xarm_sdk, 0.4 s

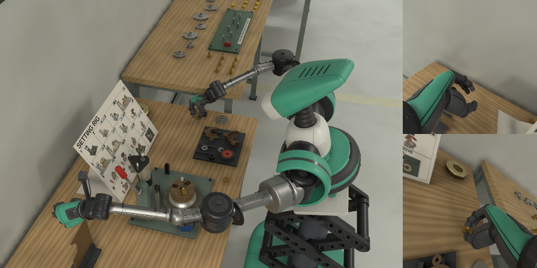R 558 -295 42, 0 1 -100, 87 -49 0, 11, tips 15 35 123, 23 60 125, 6 61 125, -10 42 56, -22 42 51. L 793 430 201, 41 -65 -64, -77 -62 14, 24, tips 15 -28 124, 24 -66 125, 6 -67 125, -10 -40 66, -22 -39 60. Base. Camera 158 1183 1321, 18 -72 -67, -97 -26 1
right.set_servo_cartesian([558.1, -295.0, 41.8, -179.8, -0.3, 60.7])
right.set_gripper_position(97)
right.move_thumb(15.0, 34.6, 123.5)
right.move_index(23.2, 60.2, 125.3)
right.move_middle(6.3, 60.8, 124.6)
right.move_ring(-10.1, 42.2, 55.7)
right.move_little(-21.8, 41.8, 50.8)
left.set_servo_cartesian([793.3, 429.9, 200.8, 167.9, -49.4, -42.1])
left.set_gripper_position(210)
left.move_thumb(14.9, -27.6, 123.9)
left.move_index(24.0, -65.8, 125.3)
left.move_middle(6.2, -66.8, 125.5)
left.move_ring(-9.8, -40.0, 66.0)
left.move_little(-21.7, -39.4, 59.6)
base.move(0.0, 0.0, 0.0)

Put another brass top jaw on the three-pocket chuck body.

right.set_servo_cartesian([570.8, -253.6, 61.7, -180.0, -0.3, 74.6])
right.set_gripper_position(0)
right.move_thumb(17.2, 50.3, 118.2)
right.move_index(21.7, 50.8, 121.3)
right.move_middle(5.5, 53.2, 121.1)
right.move_ring(-10.1, 43.2, 55.4)
right.move_little(-21.3, 41.3, 51.4)
left.set_servo_cartesian([793.0, 430.1, 201.0, 167.9, -49.5, -42.1])
left.set_gripper_position(207)
left.move_thumb(15.1, -28.2, 124.0)
left.move_index(23.9, -65.3, 125.4)
left.move_ring(-9.8, -39.9, 66.0)
left.move_little(-21.5, -39.5, 59.6)
